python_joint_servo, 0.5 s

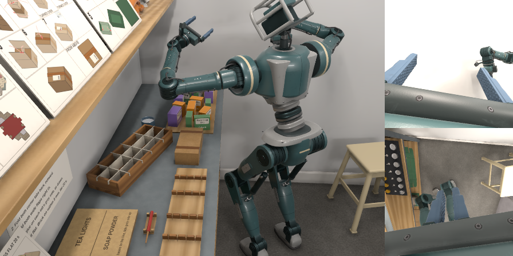R joints 100 64 -75 119 -75 109 73, 369 -274 250, 1 -1 -100, -27 -96 1, 15. L joints 68 72 -51 109 10 38 67, 452 185 469, 24 -90 36, -82 -39 -42, 110. Torso joints 333. Base. Camera -1227 1102 943, 78 -39 -49, -46 -89 -3
right.servo_j([1.741, 1.125, -1.313, 2.072, -1.311, 1.896, 1.274])
right.gripper.move(0.015)
left.servo_j([1.181, 1.255, -0.895, 1.907, 0.178, 0.657, 1.162])
left.gripper.move(0.110)
torso.move(0.333)
base.move(0.000, 0.000, 0.000)

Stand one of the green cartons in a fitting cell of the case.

right.servo_j([1.741, 1.124, -1.312, 2.072, -1.310, 1.896, 1.274])
left.servo_j([1.456, 1.061, -1.235, 1.771, -0.408, 1.015, 1.346])
